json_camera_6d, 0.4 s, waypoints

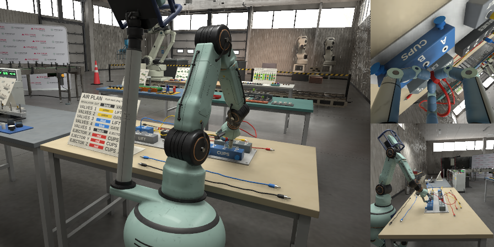R 209 91 1344, -8 56 82, -9 -83 55, 11, tips 0 -13 131, 12 6 132, -13 6 132. Base. Camera 510, 3 -97 -25
{"arm": {"position": [0.209, 0.091, 1.344], "rotation": [-0.993, 0.026, -0.114, -0.085, -0.828, 0.554], "gripper": 0.011, "thumb": [0.000, -0.013, 0.131], "index": [0.012, 0.006, 0.132], "middle": [-0.013, 0.006, 0.132]}, "base": [0.000, 0.000, 0.000]}

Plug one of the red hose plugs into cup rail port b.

{"arm": {"position": [0.208, 0.092, 1.350], "rotation": [-0.993, 0.026, -0.114, -0.085, -0.828, 0.554], "gripper": 0.000, "thumb": [0.000, -0.013, 0.131], "index": [0.003, 0.004, 0.127], "middle": [-0.003, 0.005, 0.126]}, "base": [0.000, 0.000, 0.000]}
